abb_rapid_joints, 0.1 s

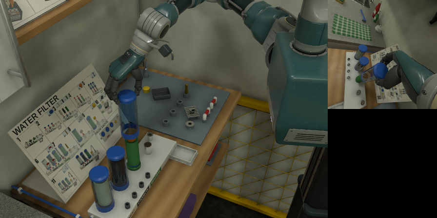R joints 106 56 -102 121 77 -54 36, 500 -87 340, 0 1 -100, 81 58 0, 49, tips 14 15 124, 23 80 125, 6 79 125, -10 43 56, -22 41 51. Torso joints 852. Base. Camera 282 708 962, 10 -76 -64, -99 -12 -2
MoveAbsJ [105.7,55.8,-102.4,120.7,77.3,-54.1,35.6], vmax, fine, tool0;
g_MoveTo 49.3;
Set_thumb [13.9,15.5,124.2];
Set_index [23.4,80.1,125.3];
Set_middle [5.5,79.5,125.1];
Set_ring [-10.1,42.5,56.0];
Set_little [-21.8,41.4,50.7];
Set_torso [852.0];
Set_base [0.0,0.0,0.0];

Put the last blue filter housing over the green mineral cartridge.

MoveAbsJ [105.3,55.8,-102.5,120.8,76.7,-53.9,35.8], vmax, fine, tool0;
g_MoveTo 34.8;
Set_thumb [17.9,57.4,110.1];
Set_index [21.5,57.9,120.5];
Set_middle [6.0,56.2,118.2];
Set_ring [-10.2,42.8,55.7];
Set_little [-21.4,41.4,50.6];
